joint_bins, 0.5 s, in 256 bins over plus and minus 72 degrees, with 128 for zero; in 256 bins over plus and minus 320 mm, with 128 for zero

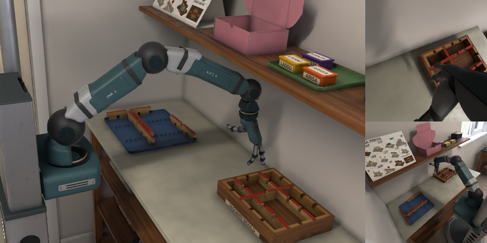R joints 11 45 71 61 58, 664 -85 135, -16 56 -82, 31 -76 -58, 96, tips 15 -36 106, 26 144 97, 4 112 128. Torso joints 616. Base. Camera -215 -1279 908, 42 80 -42, 89 -45 5

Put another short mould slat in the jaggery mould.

103 124 134 125 184 255 128 128 128 128 128 128 128 128 128 128 128 128 128
